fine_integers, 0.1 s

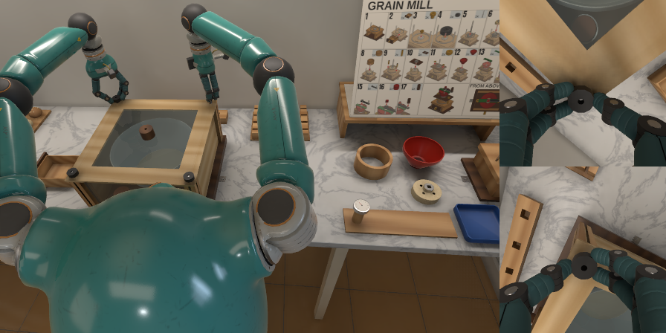R 574 -51 1081, -1 0 -100, -92 -38 1, 18, tips 0 -18 145, 12 16 147, -12 17 147. L 608 268 1067, 0 0 -100, -64 77 0, 18, tips 0 18 145, 12 -17 146, -12 -17 146. Base. Camera -261 -201 1667, 66 4 -75, -2 -100 -6
57410,-5092,108121,26109,-17403,-64,1763,0,-1816,14544,1152,1644,14704,-1152,1669,14654,60826,26834,106713,10733,-29507,-34,1790,0,1779,14531,1152,-1741,14567,-1152,-1702,14602,0,0,0

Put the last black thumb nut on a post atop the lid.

57488,-5211,108032,26107,-17406,-64,298,0,-378,13937,1151,358,14216,-1151,715,14304,60875,26760,106704,10730,-29509,-23,305,0,570,14091,1152,-905,14293,-1152,-681,14250,3,-6,-1
